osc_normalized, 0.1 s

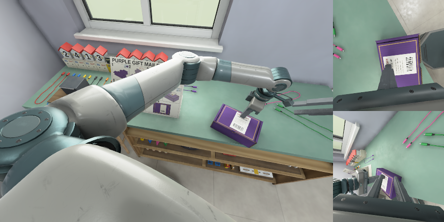R 716 -288 991, 2 74 -67, -1 -67 -74, 40. L 652 -120 883, 7 -1 -100, -100 6 -7, 0. Base. Head 31 54. Camera 118 35 1451, 49 31 -82, 52 -85 0

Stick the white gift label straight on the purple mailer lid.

[0.000, 0.000, 0.000, 0.000, 0.000, 0.000, 0.38, -0.029, 0.002, 0.030, 0.000, 0.000, 0.000, 1.00, 0.000, 0.000, 0.000, 0.000, 0.000]
